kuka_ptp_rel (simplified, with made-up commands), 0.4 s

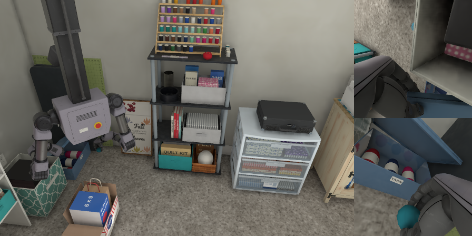R joints -16 6 89 -145 40 134, 363 -140 213, 5 2 -100, 87 49 5, 37, tips 15 19 124, 23 71 125, 5 72 126, -13 66 122, -32 66 110. L joints -11 18 100 -128 76 13, 386 173 320, 74 -27 -61, 65 55 53, 16, tips 15 -28 124, 21 -57 126, 5 -62 125, -11 -54 120, -29 -54 110. Torso joints 8. Base. Camera -1412 301 1679, 68 -49 -55, -58 -82 1

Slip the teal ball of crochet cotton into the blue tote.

R: PTP_REL {A1 0.06, A2 -0.07, A3 -0.04, A4 -0.06, A5 0.01, A6 0.00}
R: GRIP(22.1)
R: SET_middle({middle_x 0.0, middle_y -0.3, middle_z -0.7})
R: SET_ring({ring_x 0.0, ring_y 0.1, ring_z -0.9})
L: PTP_REL {A1 0.62, A2 -0.79, A3 -0.44, A4 -0.65, A5 0.65, A6 -0.62}
L: GRIP(1.1)
SET_base({forward 0.2, left 0.1, turn_left 0.58})
